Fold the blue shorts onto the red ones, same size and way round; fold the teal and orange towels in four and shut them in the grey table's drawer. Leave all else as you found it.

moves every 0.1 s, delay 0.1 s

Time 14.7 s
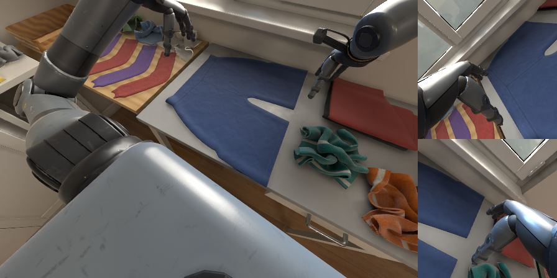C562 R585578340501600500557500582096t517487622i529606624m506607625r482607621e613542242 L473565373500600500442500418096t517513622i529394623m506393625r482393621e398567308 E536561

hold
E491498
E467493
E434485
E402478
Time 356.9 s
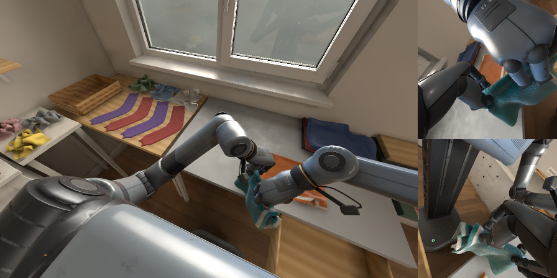C550 R542618279497600499402497481004t516528624i523547624m506550626r487548621e625541230 L541619308504600501402504480004t514471624i524451624m506450626r487452622e442617292 E522550

L501500499500501500500 B500500437
Rt504531489 B500500432
B500500427
B500500424
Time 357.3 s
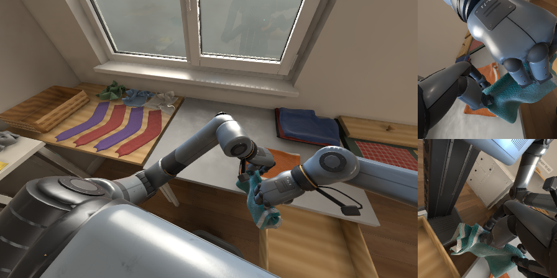C550 R543618279497600499402497481004t516528624i523546624m506551626r487548621e625541226 L541619308503600501402504481004t514471624i524451624m506450626r487452622e444617293 E522550

B500500424
B500500427
B500500432
B500500439
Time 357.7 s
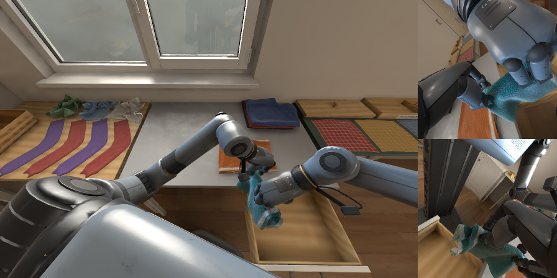C550 R543618279497600499402497481004t515528624i523546623m506551627r487548621e625541226 L541619308503600501402504481004t515471624i524451624m506450626r487452622e444617293 E522550

B500500448
B500500458
B500500470
B500500482
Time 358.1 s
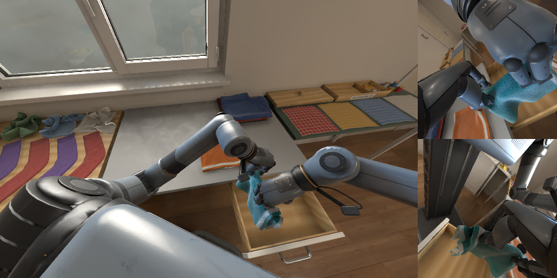C550 R543618279497600499402497481004t514528624i523546623m506551627r487548621e624541230 L541619308503600501402504481004t515471624i524451624m506450626r487452622e442617292 E522550

R499500501
L498500501
hold
hold
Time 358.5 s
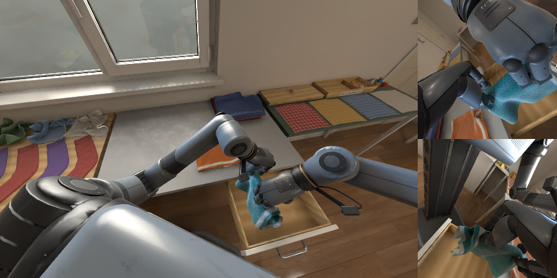C550 R543618279497600499402497481004t514528624i523546623m506551627r487548621e624542230 L541619308503600501402504481004t515471624i524451624m506450626r487452622e442617292 E522550

hold
hold
hold
hold
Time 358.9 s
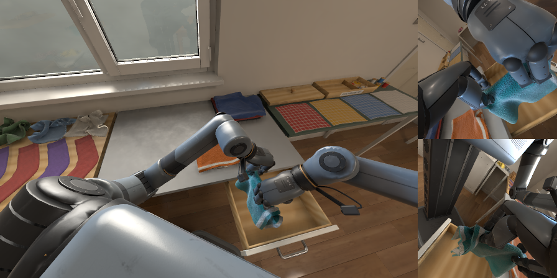C550 R543618279497600499402497481004t514528624i523546623m506551627r487548621e624542230 L541619308503600501402504481004t515471624i524451625m506450626r487452622e442617292 E522550

hold
hold
hold
hold
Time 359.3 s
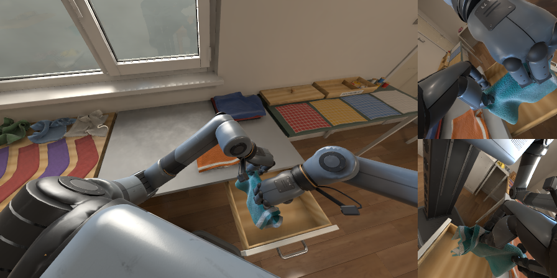C550 R543618279497600499402497481004t514528624i523546623m506551627r487548621e624542230 L541619308503600501402504481004t515471624i524451625m506450626r487452622e442617292 E522550

E488506
E461520
E431536
E410547
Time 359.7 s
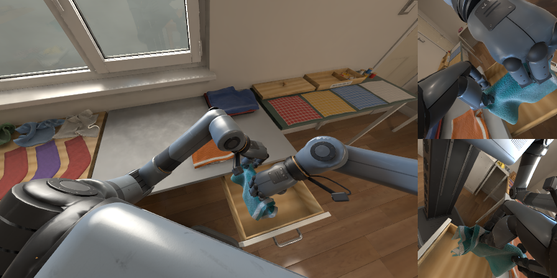C552 R540618281497600499403497476004t514528624i523546623m506551627r487548621e624541237 L537618311503600501403504476004t515471624i524451625m506450626r487452622e439616289 E519552

E411546
E434534
hold
hold
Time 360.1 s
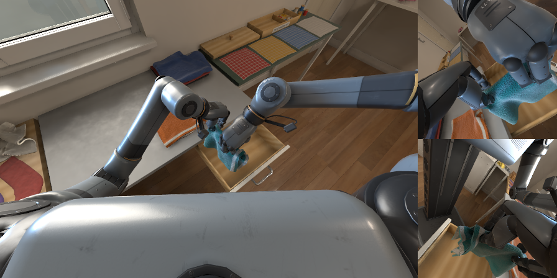C563 R517614296497600498419497441004t514528624i523546623m506551627r487548621e612537286 L504614322503600503419504441004t515471624i524451625m506450626r487452622e421612265 E497563

hold
hold
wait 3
R501503500 L500503500
R501507500 L501507499
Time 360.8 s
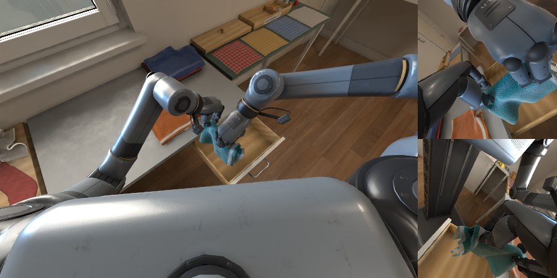C564 R515614297498600498421497439004t514528624i523546623m506551627r487548621e610537290 L501614322502600503421504439004t515471624i524451625m506450626r487452622e420612262 E495564

R502512499 L502511499
R503515499 L502514499
R503516499 L502516499
R502516499 L502516499
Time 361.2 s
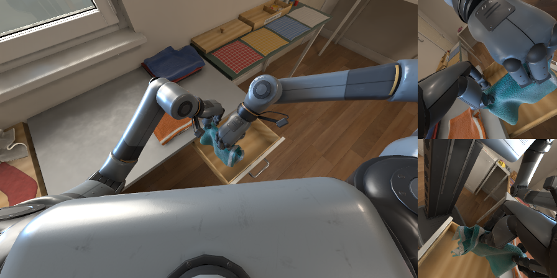C564 R516618296498600498421497439004t514528624i523546623m506551627r487548621e610539291 L501619322502600503421504439004t515471624i524451625m506450626r487452622e419613260 E495564

R502517500500499500500 L502515499500499500500
R502517500 L502516499
R502516499 L502516500
R502516500 L501516500
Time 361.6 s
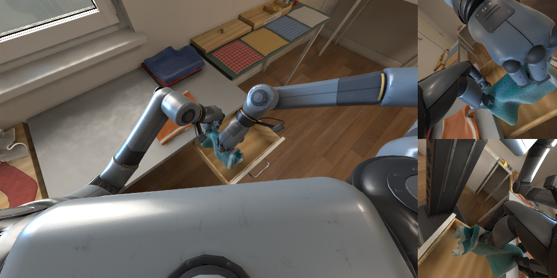C564 R517625296497600498422496438004t514528624i523546623m506551627r487548621e610543292 L502625321502600503422503438004t515471624i524451624m506450626r487452622e419614256 E495564

R501516500500500502500 L501516500499500501500
R501516500499500503500 L501516500498500502500
R501516501498500503500 L501515500498500502500
R501517501498500502500 L501516501498500503500
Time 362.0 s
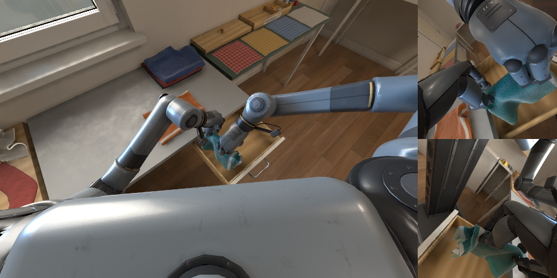C564 R518632296496600497422495438004t514528624i523546623m506551627r487548621e609547292 L503632322501600501422502438004t515471624i524451624m506450626r487452622e420615254 E495564

R500517501498500502500 L501516501498500503500
R501516501498500503500 L500516501498500503500
R502516501498500503500 L501516501497500503500
R502516501498501503500 L503516501497500503500
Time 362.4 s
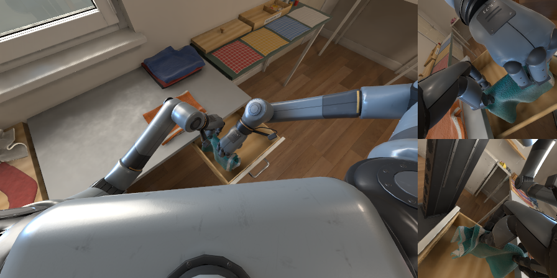C564 R518640297492599494422490438004t514529624i523546623m506551627r487548621e609553293 L503640322497600498422497438004t515471624i524451624m506450626r487452622e421615255 E495564

R505515503498501503500m500488493 L506514503498500503500
R508513505498500503500 L508512506498500503500
R510511507498500503500 L509511507498501503500
R511510509498500503500 L511510508498501503500
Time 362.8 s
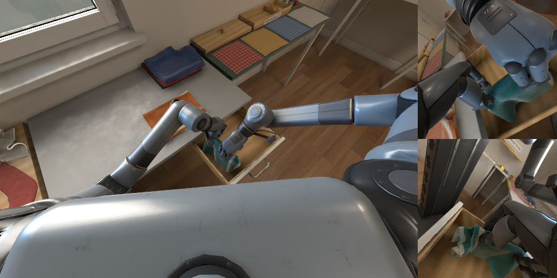C564 R519646298487599490422484439004t514529624i523546623m506551627r487548621e609558292 L504646323492600494422490438004t515471624i524451624m506450625r487452621e424616257 E495564

R512508509498500502500 L511508509498500502500
R512506509499500502500 L512506510499500502500
R512505510499500501500 L513505509
R513504510499500501500 L513503509499500501500
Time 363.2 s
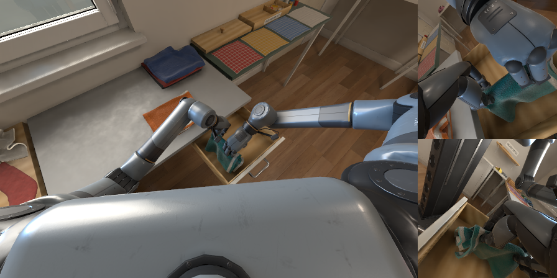C564 R525651302483598487423478439004t514529624i523546623m506552627r487548621e610560290 L510651327488599491422485439004t515472624i524451624m506450625r487452621e430615263 E495564

R513504510499500501500 L513503510
R513505510499500501500 L512504510500500501500
R512506509 L512505510500500501500
R512506509 L512506509
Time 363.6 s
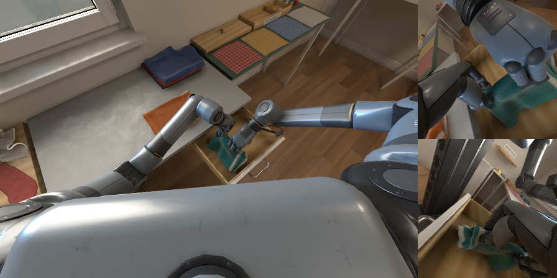C564 R530653307481597485424476440004t514529624i523546624m506552627r487548621e610561289 L515653331487599490423483439004t515472624i524451624m506450625r487452621e435614267 E495564

R512506509501500499500 L512506509
R511506509 L512506509
R511506508500500499500 L510506508e507494510
R510506507 L509506507e504493512
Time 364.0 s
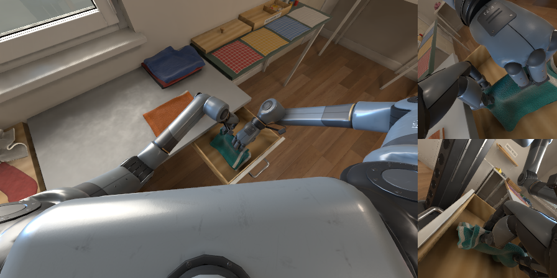C564 R535655311482597486424477439004t514529624i523546623m506552627r487548621e610562289 L521656336486598489423483439004t515472624i524451624m506450625r487452621e441612271 E495564

R507505505 L507505505e502494510
R504503503 L505503504e501495508
R502502502
L500501500
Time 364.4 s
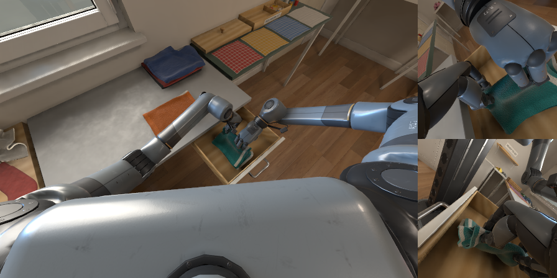C564 R539658313482597486424477440004t514529624i523546623m506552627r487548621e610563289 L524658338487599489423483439004t515472624i524451624m506450625r487452621e442609276 E495564

hold
R500499500
hold
hold
hold
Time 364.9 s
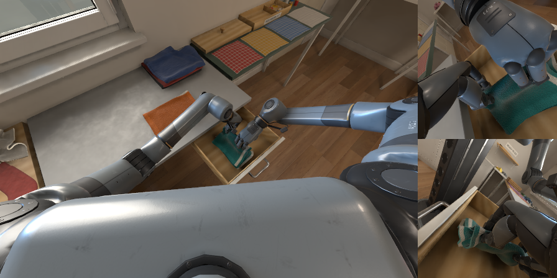C564 R539658313482597486424477439004t514529624i523546623m506552627r487548621e609563289 L524658338487599489423483439004t515472624i524451624m506450625r487452621e442609276 E495564

R501501500 L501500501
R502502501 L502501502
R503503502 L503502503
R504503503 L504503503
R504503503501500499500 L504503503
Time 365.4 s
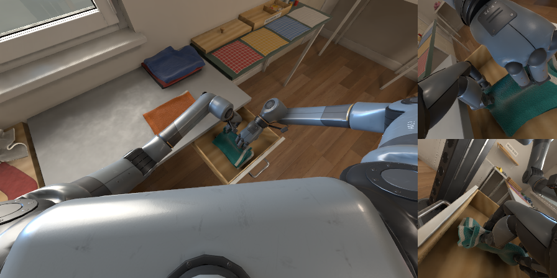C564 R540659314482597486424477439004t514529624i523546623m506552627r487548621e609564290 L525659339487599489423483439004t515472624i524451624m506450625r487452621e443609276 E495564

R504503503 L504503502
R504502503 L503502503
R504502502 L503503503
R504503502 L504503503
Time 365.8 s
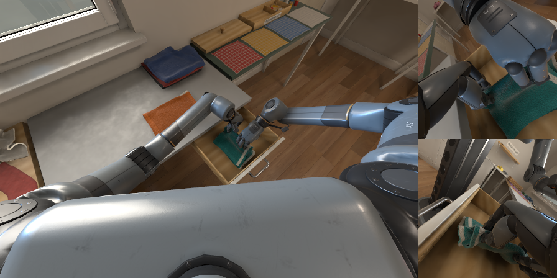C564 R542660315483598487424478439004t514529624i523546623m506552627r487548621e609564290 L527660340487599489423483439004t515472624i524451624m506450625r487452621e445608277 E495564

R504503503 L504502502
R504503503 L503502503
R503503503 L503503503501500500500
R503503502 L504503503
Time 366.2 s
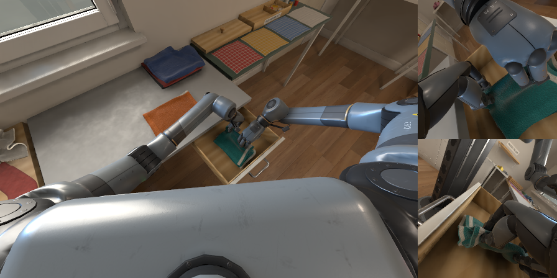C564 R544661317483598487424478439004t514529624i523546623m506552627r487548621e609565290 L528661342487599489423483439004t515472624i524451624m506450625r487452621e447607278 E495564

R504503502 L504502503
R504503503501500499500 L504502503
R504502503 L504503503
R504502502 L503503503
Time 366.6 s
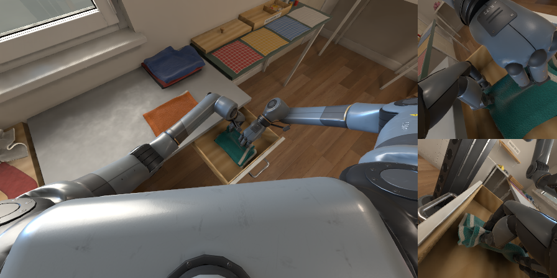C564 R545663318483598487424479439004t514529624i523546623m506552627r487548621e608565290 L530663343487599490423483439004t515472624i524451624m506450625r487452621e449607279 E495564

R504503502e498499503 L503503502e501496505
R503503503 L504502502500500499500e500495506
R503502504 L503503503e501496505
R504502503500500499500 L503503503e501496505
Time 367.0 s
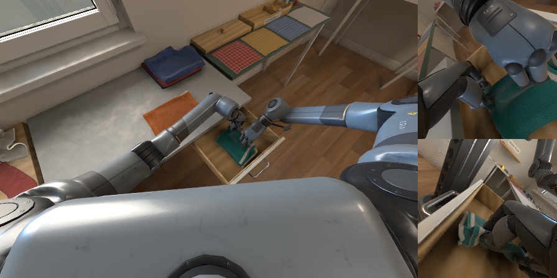C564 R547664319484598487423479439004t514529624i523546623m506552627r487548621e608565291 L532664344488599490423484439004t515471624i524451624m506450625r487452621e450605281 E495564

R504503502 L504502503501500500500e502495505
R504503502501500499500 L504502503501500499500e502495504
R504503503 L504503503e502496504
R504502503 L504503503e502496505
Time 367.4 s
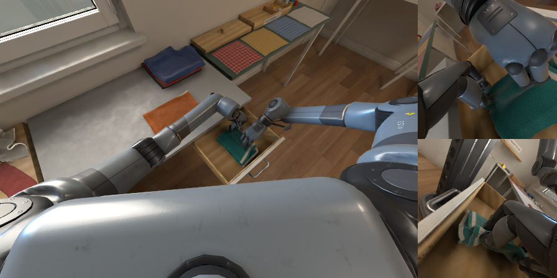C564 R549665321485598488423481439004t514529624i523546623m506552627r487548621e607566291 L534665346488599491423485438004t515471624i524451624m506450625r487452621e451603283 E495564

R504502503 L503502502e502496504
R504502503501500499500 L503502502501500499500e502496504
R503503502 L504503503e502495504
R503503503 L503503503e503496504
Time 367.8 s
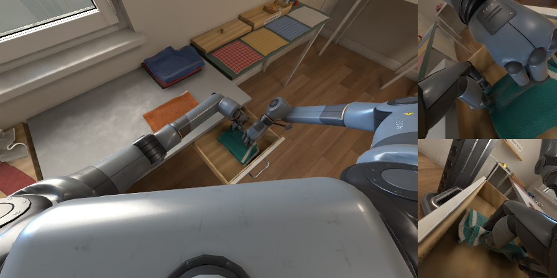C564 R550666322485598489423482439004t514529624i523546623m506552627r487548621e607566291 L535666347489599491423486438004t515471624i524451624m506450625r487452621e452601285 E495564

R504503503 L504502503e504496504
R504502503501501499500 L504502503501500499500e503496504
R504502503 L504503503e503495503
R504502503 L503503503e504495503
